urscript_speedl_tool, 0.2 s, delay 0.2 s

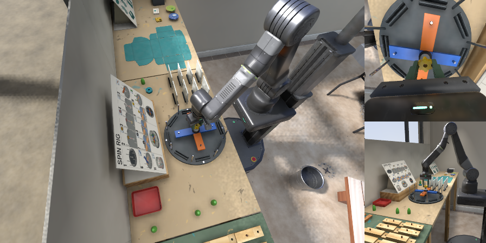R 90 801 410, 0 100 0, -89 0 -46, 35. Base. Camera 917, 2 88 47, 100 -2 0

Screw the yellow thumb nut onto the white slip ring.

speedl(in_tool([0.008, -0.004, 0.008, 0.00, 0.00, 0.00]), a=5)
rq_move(201)
set_base([0.000, 0.000, 0.00])
